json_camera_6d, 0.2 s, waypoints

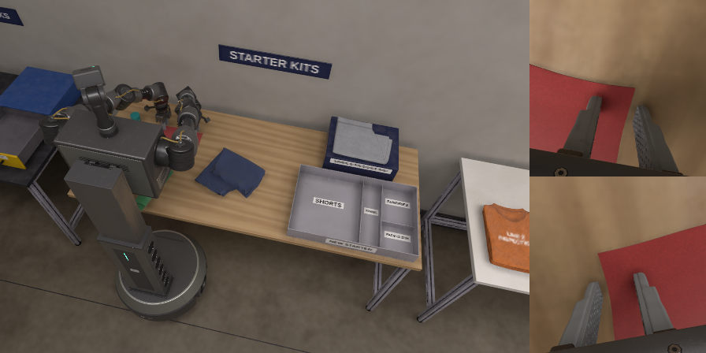R -398 -260 2213, -5 61 79, -20 77 -61, 33. L -583 -300 2230, -5 61 79, 20 -77 61, 33. Base. Camera 1681, 5 -58 -81
{"right": {"position": [-0.398, -0.260, 2.213], "rotation": [0.979, 0.189, -0.078, -0.197, 0.770, -0.607], "gripper": 0.033}, "left": {"position": [-0.583, -0.300, 2.230], "rotation": [-0.979, -0.185, 0.080, 0.195, -0.770, 0.608], "gripper": 0.033}, "base": [0.000, 0.000, 0.000]}

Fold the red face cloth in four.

{"right": {"position": [-0.399, -0.258, 2.215], "rotation": [0.979, 0.188, -0.083, -0.199, 0.768, -0.609], "gripper": 0.033}, "left": {"position": [-0.583, -0.298, 2.233], "rotation": [-0.979, -0.186, 0.081, 0.196, -0.770, 0.608], "gripper": 0.033}, "base": [0.000, 0.000, 0.000]}
